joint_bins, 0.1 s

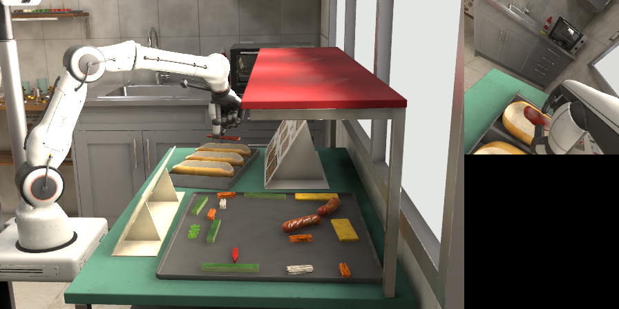R joints -34 20 82 14 66 -75, 528 446 80, -4 -1 -100, 20 98 -2, 17, tips 24 41 155, 24 93 156, 9 64 89, -14 61 80, -31 60 72. Torso joints 341. Base. Camera 720 -1406 540, -8 96 -27, 100 8 -2

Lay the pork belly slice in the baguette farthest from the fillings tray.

128 128 128 128 128 128 3 128 128 128 128 128 128 128 128 128 128 128 128 128 128 128 128 128 128 128
